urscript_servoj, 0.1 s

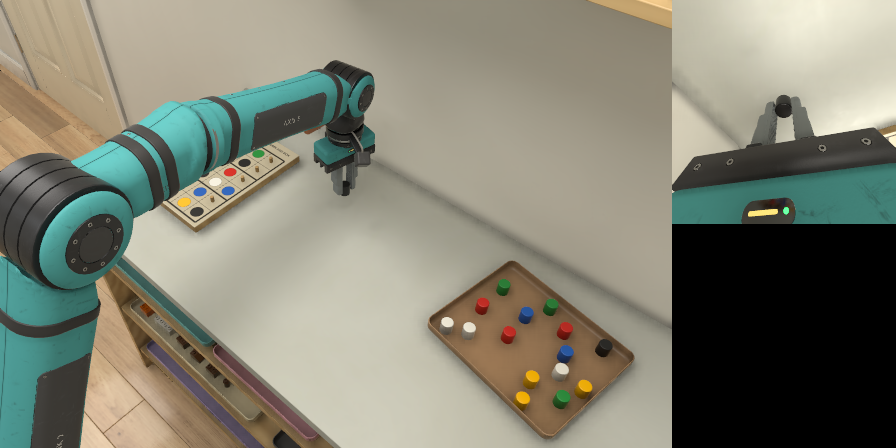R joints -28 22 87 0 72 -70, 768 372 79, 0 -1 -100, -99 -13 0, 21. Camera 364 -394 886, 31 61 -73, 89 -45 0
servoj([-0.4859, 0.3771, 1.5125, -0.0060, 1.2489, -1.2158])
rq_move(207)

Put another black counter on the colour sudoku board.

servoj([-0.5738, 0.3945, 1.4868, -0.0037, 1.2578, -1.1332])
rq_move(226)
